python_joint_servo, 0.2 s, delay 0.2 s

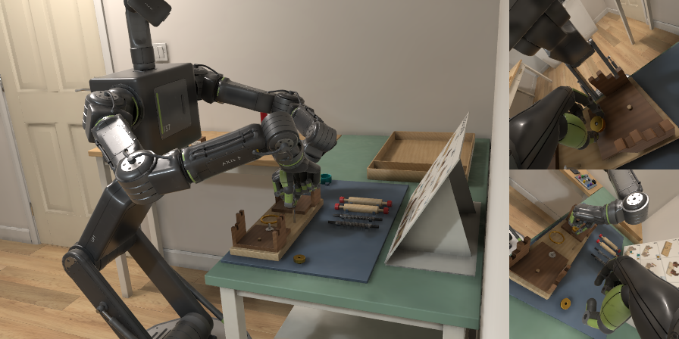R joints 68 40 -53 74 100 -89 -61, 531 -202 158, -1 0 -100, -1 100 0, 13, tips 17 27 107, 17 66 108, 6 43 74, -10 40 66, -22 39 59. L joints 73 11 -83 67 105 -107 -120, 419 40 58, 0 0 -100, 100 1 0, 4, tips 3 -34 124, 28 -62 126, 7 -44 70, -10 -42 62, -21 -41 56. Torso joints 406. Base. Camera 927 -1215 608, -41 85 -31, 91 41 -9
right.servo_j([1.192, 0.692, -0.923, 1.287, 1.744, -1.554, -1.058])
right.gripper.move(0.013)
right.move_thumb(0.017, 0.027, 0.107)
right.move_index(0.017, 0.066, 0.108)
right.move_middle(0.006, 0.043, 0.074)
right.move_ring(-0.010, 0.040, 0.066)
right.move_little(-0.022, 0.039, 0.059)
left.servo_j([1.276, 0.186, -1.449, 1.176, 1.831, -1.866, -2.086])
left.gripper.move(0.004)
left.move_thumb(0.003, -0.034, 0.124)
left.move_index(0.028, -0.062, 0.126)
left.move_middle(0.007, -0.044, 0.070)
left.move_ring(-0.010, -0.042, 0.062)
left.move_little(-0.021, -0.041, 0.056)
torso.move(0.406)
base.move(0.000, 0.000, 0.000)

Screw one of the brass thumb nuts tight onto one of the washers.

right.move_thumb(0.017, 0.027, 0.106)
right.move_little(-0.021, 0.039, 0.059)
left.servo_j([1.275, 0.186, -1.450, 1.175, 1.830, -1.865, -2.088])
left.gripper.move(0.011)
left.move_thumb(0.002, -0.027, 0.124)
left.move_index(0.029, -0.065, 0.126)
left.move_middle(0.007, -0.044, 0.069)
left.move_little(-0.022, -0.041, 0.056)
